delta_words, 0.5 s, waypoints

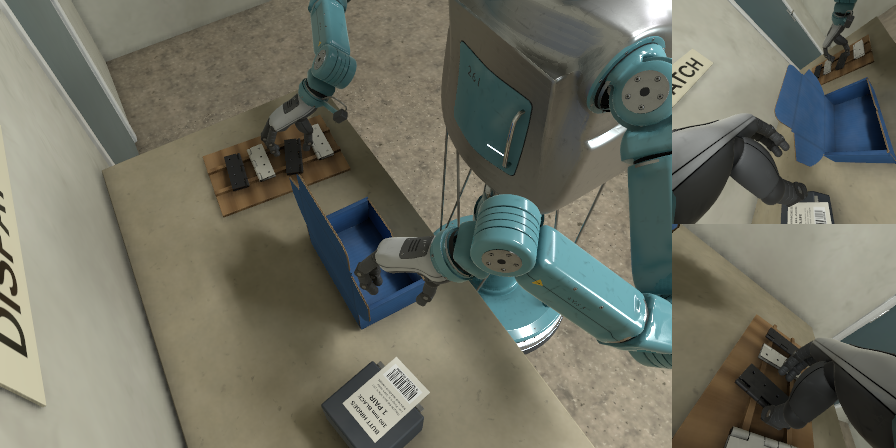R -182 854 799, -7 100 -1, -99 -7 -13, 51, tips 15 14 124, 21 79 126, 4 80 125. L 26 674 344, -11 99 -9, 92 6 -38, 53, tips 15 -13 124, 21 -80 126, 4 -81 125. Base. Camera 902, -8 82 56, 100 9 0

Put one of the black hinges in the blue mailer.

R left 1 down 15 away 2 tipaway 1 ccw 2 tipright 7 open 1t500500500i500500500m500500500 L open 1t500501500i500501500m500500500 B500500500
